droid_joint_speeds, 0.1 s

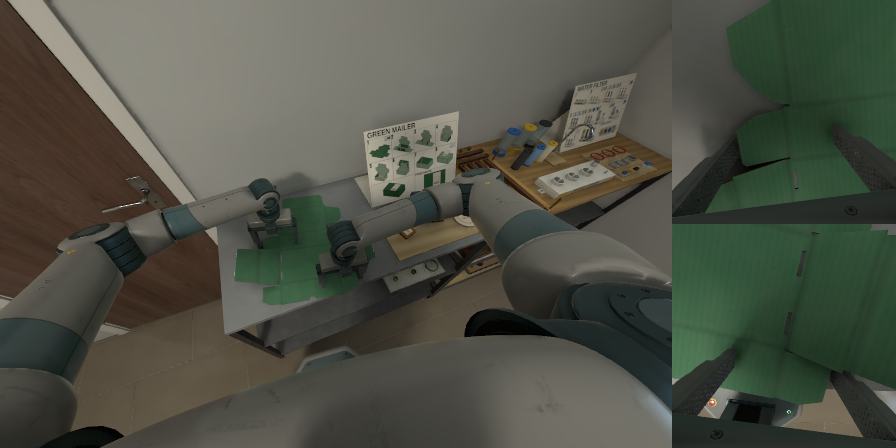R joints 61 32 -102 122 54 -81 96, 398 -109 15, 0 0 -100, -1 -100 0, 120. L joints 63 21 -89 88 63 -83 64, 591 84 19, 1 6 -100, -7 -100 -6, 120. Torso joints 860. Base. Head -14 54. Camera 125 -19 735, 56 -14 -81, -25 -97 0

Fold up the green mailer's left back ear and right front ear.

[0.00, 0.00, 0.00, -0.01, 0.01, 0.00, -0.01, 0.06, 0.00, 0.00, 0.00, -0.01, 0.00, 0.00, -0.01, 0.06, -0.001, 0.000, 0.000, 0.00, 0.00, 0.00]
